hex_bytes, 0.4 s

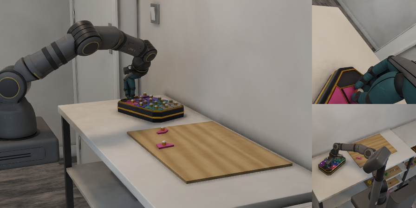R -100 456 1930, 1 100 0, -49 0 87, 6, tips 13 31 105, 18 49 105, 3 50 106. Base. Camera 513, 0 24 97, 100 1 0

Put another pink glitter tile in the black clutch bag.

800800800800800800DB17FF7A581080383F80A7FE83C809800800800
